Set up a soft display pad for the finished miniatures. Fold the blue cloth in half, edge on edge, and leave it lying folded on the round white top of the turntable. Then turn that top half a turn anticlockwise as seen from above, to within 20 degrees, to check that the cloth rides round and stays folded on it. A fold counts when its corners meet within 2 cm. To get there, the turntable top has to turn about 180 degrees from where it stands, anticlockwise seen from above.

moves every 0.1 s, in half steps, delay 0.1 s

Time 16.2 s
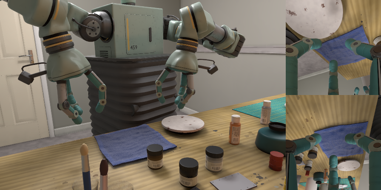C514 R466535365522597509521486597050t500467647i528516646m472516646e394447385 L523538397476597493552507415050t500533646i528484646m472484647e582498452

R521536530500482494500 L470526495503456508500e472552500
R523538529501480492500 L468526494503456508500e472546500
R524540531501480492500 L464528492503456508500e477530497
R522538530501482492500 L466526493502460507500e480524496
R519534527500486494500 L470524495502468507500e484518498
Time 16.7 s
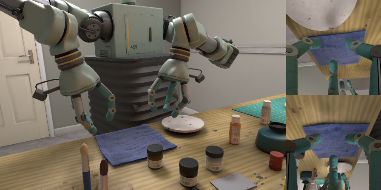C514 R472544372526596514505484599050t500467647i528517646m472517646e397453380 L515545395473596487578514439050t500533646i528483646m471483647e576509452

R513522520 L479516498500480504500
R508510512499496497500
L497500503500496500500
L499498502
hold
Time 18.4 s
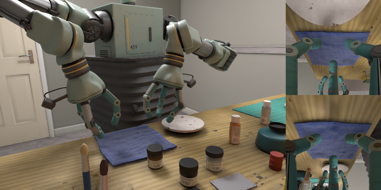C514 R474548374528595515501484599050t500467647i528517646m472517646e399454379 L512548394473595485583515446050t500533646i528483646m471483647e575510452

R534552507 L463550474
R529556507 L469554479e465520490
R517546507500498500500 L481548488e480512496
R507530505 L493532497e494506500
R502516505 L497520501e497506501
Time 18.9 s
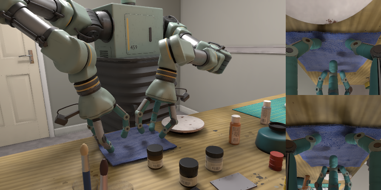C514 R479559375527595515500484599050t500467647i528517646m472517646e410456372 L506559390473595486583515446050t500533646i528483646m471483647e569512450

R500508504
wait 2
Li501500501
Lt500501501
Rt500503500i498498500m503498500 Lt500497501i498502501m504503500
R499502504t500504500i497498500m504498500 L500504504t500496501i497503501m505503500
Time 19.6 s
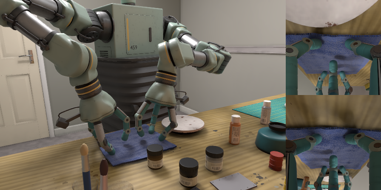C514 R479560375527595515500485599048t500468646i528517646m472516646e411457372 L506560390473595485583515446049t500532647i527483646m472484647e569512450

R497504503t500504500m504498500 L500506504t500495500i496503500m505503500
Rt500504500i497498500m504498500 Lt500494500i496503500m505503500
R497504503t500503501i497498501m504498501 L502506505t500495500i496503500m505503500
R497504503t500503501i498497501m504498500 Lt500495500i497503500m505503500
Rt500503501i498497501m504497500 Lt500496500i497503500m505503499
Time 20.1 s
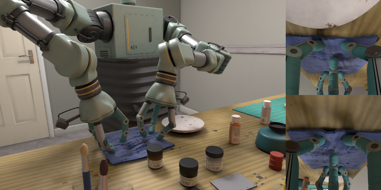C514 R479560375527595515500485599037t500474646i523515646m477513647e411457372 L506560390473595485583515446033t500524646i521487646m479488647e569513450

R495504502t500504500i497497500m505497499 L501506503t500496500i497503500m505503499
Rt500504500i497497500m504497500 L503504503t500496501m505503500
R495504502t500504500i497497500m504498500 Lt500497501i498503501m504502500
Rt500503501i498497501m504498501 L502504505t500497501i498502501m504502500
R497504503t500503501i498497501m504497500 Lt500496501i498503501m505502500
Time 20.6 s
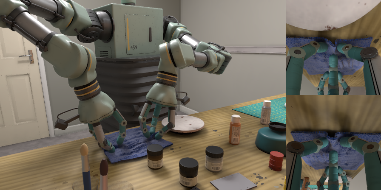C514 R479560375527595515500485599023t500481646i517512646m483510647e410457372 L507560390473595485583515446019t500516646i516490646m486492647e569513450

R497504503t500503501i498497501m505497500 L502506505t500496500i497503500m504502500
R495504502t500504500i497497500m505497499 Lt500496500i497503500m504503500
Rt500504501i497497501m505497500 Lt500496501i497503501m505503500
R495504502t500504501i497497501m505497500 L502506505t500496501i498503501m505503500
Rt500503501i497497501m505497500 Lt500500501i497503500m506504499
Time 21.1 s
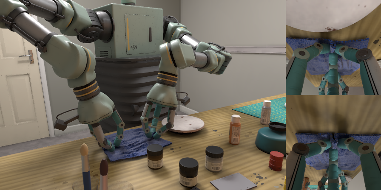C514 R478561375527595515500485599010t500489646i512509646m489506647e410458372 L507560390473595485583515446008t500510647i511492647m490494648e570513451

Rt500504500i496496500m506497499 Li496504500m507505499
Rt500505500i496496500m507496499 Lt500501499i495504499m506504498
Rt500501499i500498499m505497498 Lt500498499i499502499m504503497
Rt500513493i484489490m519489488 Lt500486493i485510490m519512487
Rt500525484i470481476m532481473 Lt500474485i472518477m532519473
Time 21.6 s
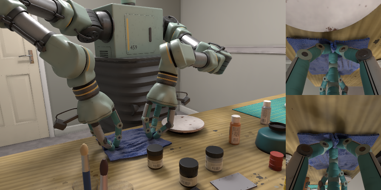C514 R478560375527595515500485599006t500490647i510508647m491505649e410458372 L507560390473595485583515446005t500510647i509493647m492495649e570513451

Rt500533476i462476463m540476459 Lt500468477i464523464m540524459
R497504503
hold
Rt500531477 L502504505
R497496503499502502500 L502496505502498501500
R497486503 L500488504
R497468503 L500468504
R499446502 L503446503502500501500
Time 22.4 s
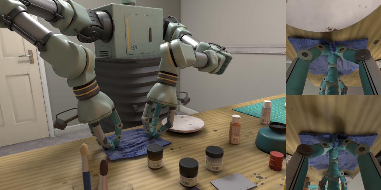C514 R478559375527595515501485599003t500492646i509507647m492505648e409457373 L507559390473595485583516447002t500508646i507493646m493494648e570513450

R500422500 L506420500
R504406495 L508406497
R511398489 L513396490
R517396483 L521396485
R535404482 L539402483
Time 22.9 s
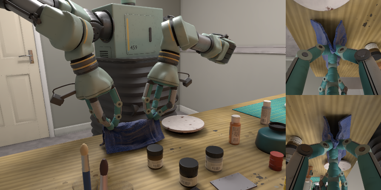C514 R479543373527595514501485599003t500492646i509507647m492505648e405451377 L508543389472595486583516447002t500508646i507493646m493494648e572503448

R553416485 L556414488
R576442498 L581442498
R594468507 L598468509
R603490517 L607490517
R607502519 L610500522
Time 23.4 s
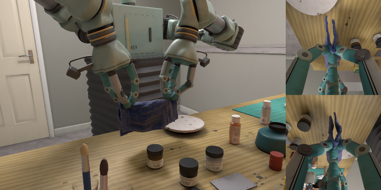C514 R495530372527595514501485599003t500492646i509507647m492505648e419439375 L524530387472595486583516447002t500508646i507493646m493494648e582491451

R605506522e614494472 L609504524
R605508522 L607506523
R603508522 L607506523e552504548
R601508521 L603506522e546504546
R591508519 L593506520
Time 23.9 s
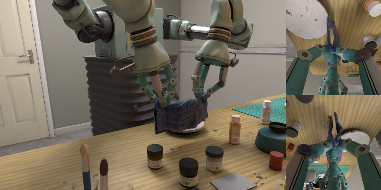C514 R518532376527595514501485599003t500492646i509507647m492505648e443437371 L547532391472595486583516447002t500508646i507493646m493494648e594492461

R577506518 L579504518
R555504513 L557502514
R535502510 L539500511
R517500507
L509498504
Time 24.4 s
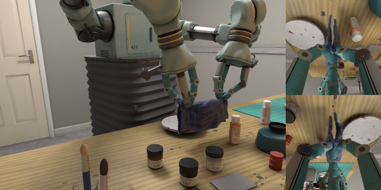C514 R529533378527595515501485599003t500492646i509507647m492505648e454438371 L558533394472595486583516447002t500508646i507493646m493494648e599491466

hold
hold
hold
hold
hold
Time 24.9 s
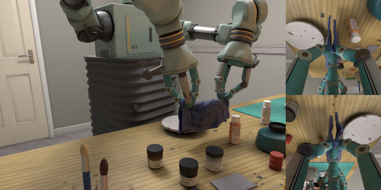C514 R530533378527595515501485599003t500492646i509507647m492505648e455438371 L559533393472595486583516447002t500508646i507493646m493494648e599491467

hold
hold
hold
hold
hold
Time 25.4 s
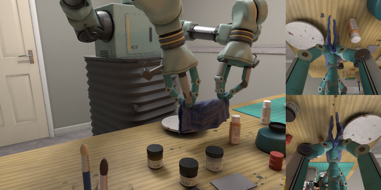C514 R530533378527595515501485599003t500492646i509507647m492505648e455438371 L559533393472595486583516447002t500508646i507493646m493494648e599491467

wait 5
R497506501 L498502506
R497514503 L497510507498500499500
R494530504 L494526509
R490542509 L494540510
R486548520 L488546519
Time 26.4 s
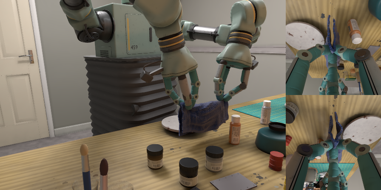C514 R530535378527595515501485599003t500492646i509507647m492505648e455439370 L558535394472595485583516446002t500508646i507493646m493494648e599493467

R479546531e512520492 L483544532
R475538542e505516493 L476536544
R472532549e499520491 L473530552498500499500
R470526555496500499500e498518493 L472526555495500496500
R467526556494500498500e497518492 L471524557493500495500
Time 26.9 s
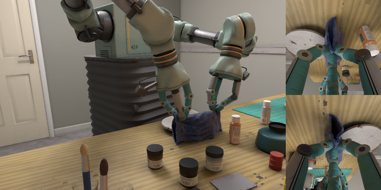C514 R525545385527595514501485599003t500492646i509507647m492505648e457442369 L554545401473595485583515446002t500508646i507493646m493494648e601502473

R466522558491500496500e493522491 L471520557491500494500
R466522560491500496500e488534487 L470518559491500494500
R468518560489502496500 L470516559490500494500
R468516558490502494500 L470516559490500494500
R469516557490502494500 L471514557491500496500
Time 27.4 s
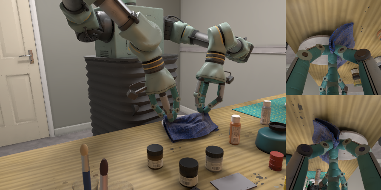C514 R519549395530595509500490600003t500492646i509507647m492505648e455447367 L548549411476595479583509446002t500508646i507493646m493494648e603507479

R471514551491500494500e508532490 L472514554493500497500
R477510542e517518496 L479510543494500498500
R484506530496500499500e520502499 L486508531
R491504518e514502501 L493502519
Re510500502
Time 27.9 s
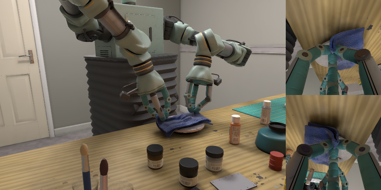C514 R514552405533594504500496600003t500492646i508507646m492505648e456452365 L543552421479594474583504445002t500508646i507493646m493494648e604511485

hold
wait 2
Rt500531477i464477464m539477460 Lt500470478i466522466m538524460
Rt500520485i474483477m528483474 Lt500481486i476517478m528518474
Rt500497496i496496494m504497492 Lt500503496i498504494m503504492
Rt500481500i514506500m485508498 Lt500519500i515494500m484492498
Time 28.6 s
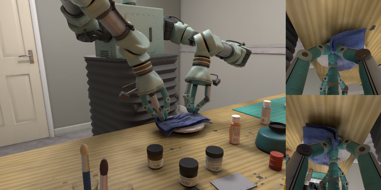C514 R514552406533594503500496600004t500490645i509507645m492504647e457452365 L543553422479594474583504445003t500510645i508494645m493495647e604511485

Rt500479501i518508501m482511499 Lt500521501i519491501m481490499
Rt500481502i518509502m481512501 Lt500518503i519490503m479488502
R499498504t500493501i508505501m491506501 L499498502498500499500t500506501i509495501m491495501
Rt500500501i502501500m498501501 Li502499501m498499501
Rt500502500i499500500 L499498502t500498500
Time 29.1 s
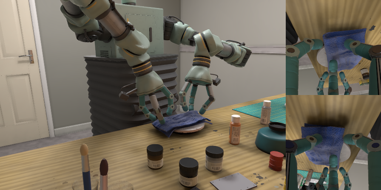C514 R514553406533594503500496600045t500469647i526515646m473516646e457452365 L543553422479594474584503445046t500531647i526485646m473484646e605511485

Li499501500
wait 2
R499496502 L499496502
R497488503 L499488504
R495478502e483488500 L496480505
R490464503501500503500e471480502 L494470509
R486452499503500503500e468464511 L490464509
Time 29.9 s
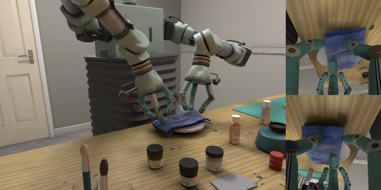C514 R514551406533594503500496600043t500471647i525515646m475515647e456451366 L543551422479594473584503445043t500529647i525486647m475485647e605511485

R479440487504500506500e456438519 L488466508501500498500
R471432471507500509500 L484474507503500499500
R464432445509500510500 L478482502507498494500
R457436425511500511500 L468486500512498492500
R454442411509502510500 L458490496517498485500
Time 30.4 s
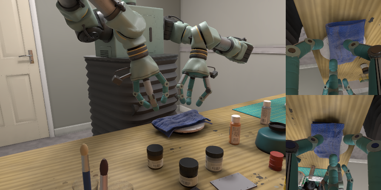C514 R508538399527596507501492600043t500471647i525515646m475515647e441436372 L540545423481595475584503446043t500529647i525486647m475485647e603505479

R451444407509500510500 L450492495522498483500
R450444409506500507500e408506515 L446494494525498480500
R451444412 L448496495525498480500
R453448419 L452496496523498481500
R458452427 L458496498519498484500
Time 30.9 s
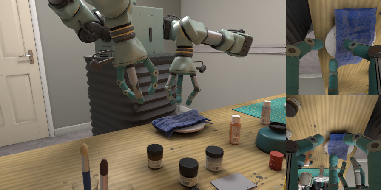C514 R497527379523597512502487599043t500471647i525515646m475514647e421435376 L530545422494599491585501447043t500529647i525486647m475485647e592497460

R469464447 L468496500513498488500
R480474464 L478496500
R490486481 L488498502503500497500
hold
hold
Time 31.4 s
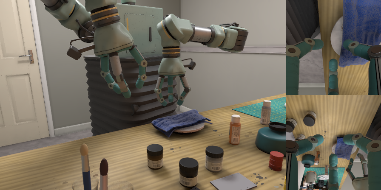C514 R492521369523597512502487599043t500471647i525515646m475514647e416435378 L524544422501600500585499448043t500529647i525486647m475485647e585494454

hold
L506498496500506500500
L513502490500514500500
L520504482500526500500
L523506479499534502500
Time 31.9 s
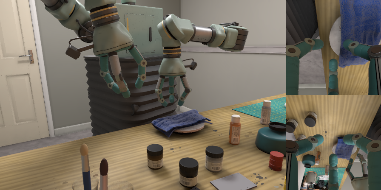C514 R491521369523597512502487599043t500471647i525515646m475514647e416435378 L525545420501600500583499444043t500529647i525486647m475485647e586493454

L523506479499540502500
L523506479499542502500
L523506479500542500500e504492501
R499496504 L524508477500540500500
L524514477500538500500
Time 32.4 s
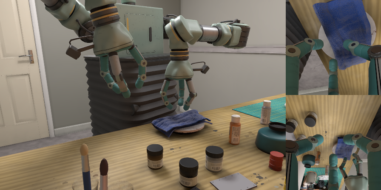C514 R492521369523597512502487599043t500471647i525515646m475514647e416435378 L531547415500600500561500420043t500529647i525486647m475485647e588491455

L524520477500534500500
L519524484500522500500
L512526492
L505522498
L500514500
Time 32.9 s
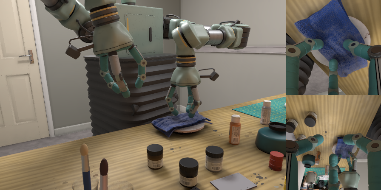C514 R491521369523597512502487599043t500471647i525515646m475514647e415435378 L534552411500600501548501412043t500529647i525486647m475485647e588492456

L499506502
hold
hold
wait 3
L502498505
L504498506
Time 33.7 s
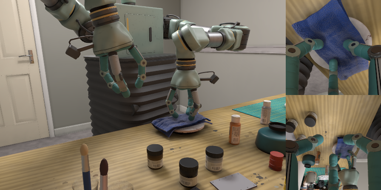C514 R491521369523597512502487599043t500471647i525515646m475514647e415435378 L534553411500600500548500412043t500529647i525486647m475485647e588493456

L505500509
L505500509
L505502509
L505500509
hold
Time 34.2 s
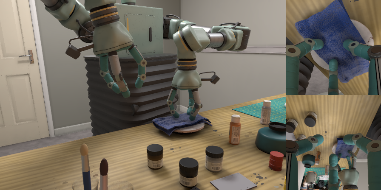C514 R491521369523597512502487599043t500471647i525515646m475514647e415435378 L535554412500600500548500412043t500529647i525486647m475485647e589493457

L502498505
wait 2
L501488503m501500500
L499476504500504500500
L489464511500514500500
L480460518500526500500
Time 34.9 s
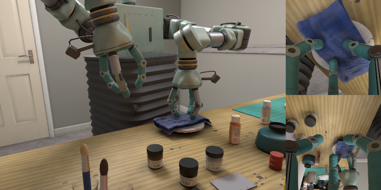C514 R491521369523597512502487599043t500471647i525515646m475514647e415435378 L536553413500600500548500412042t500529647i525486646m475485647e590492457

L468470526500536500500
L465484529498540499500
L461496532499544502500
L464500531499542502500
L467500530500536500500
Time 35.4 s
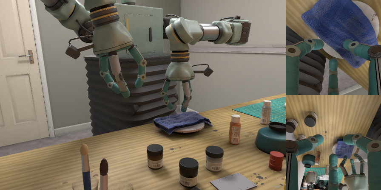C514 R491521369523597512502487599043t500471647i525515646m475514647e415435378 L530548417500600500525500403042t500529647i525486646m475485647e589487455

L471500525500528500500
L480498518500518500500
hold
hold
hold
